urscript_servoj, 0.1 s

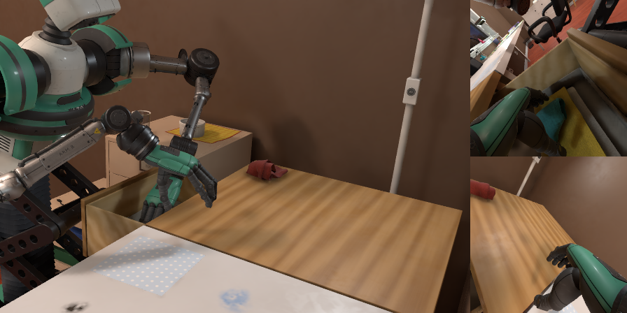R joints 42 49 -27 133 38 -74 31, 524 -136 247, 19 8 -98, 91 36 21, 70, tips 15 4 124, 21 89 125, 4 90 125, -12 90 121, -28 92 108. L joints 105 47 -124 122 87 -24 -28, 361 34 67, 0 -3 -100, 6 100 -3, 96, tips 15 9 124, 22 -102 125, 4 -103 125, -13 -103 122, -28 -102 104. Torso joints 121. Base. Camera 892 -984 670, -29 90 -33, 94 33 7
servoj([0.7384, 0.8585, -0.4768, 2.3177, 0.6665, -1.2966, 0.5439]) # right
rq_move(68) # right
set_thumb([0.015, 0.004, 0.124]) # right
set_index([0.021, 0.089, 0.125]) # right
set_middle([0.004, 0.090, 0.125]) # right
set_ring([-0.012, 0.090, 0.121]) # right
set_little([-0.028, 0.092, 0.108]) # right
servoj([1.8316, 0.8199, -2.1665, 2.1238, 1.5187, -0.4184, -0.4820]) # left
rq_move(0) # left
set_thumb([0.015, 0.009, 0.124]) # left
set_index([0.022, -0.102, 0.125]) # left
set_middle([0.004, -0.103, 0.125]) # left
set_ring([-0.013, -0.103, 0.122]) # left
set_little([-0.028, -0.102, 0.104]) # left
set_torso([0.121])
set_base([0.000, 0.000, 0.0000])

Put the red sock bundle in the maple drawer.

set_index([0.021, 0.090, 0.125]) # right
set_little([-0.027, 0.091, 0.109]) # right
servoj([1.8695, 0.8441, -2.1455, 2.1635, 1.5410, -0.4592, -0.4701]) # left
rq_move(1) # left
set_thumb([0.015, 0.010, 0.123]) # left
set_index([0.021, -0.104, 0.125]) # left
set_middle([0.004, -0.104, 0.126]) # left
set_ring([-0.013, -0.104, 0.122]) # left
set_little([-0.028, -0.103, 0.103]) # left
set_base([0.000, 0.000, 0.0001])
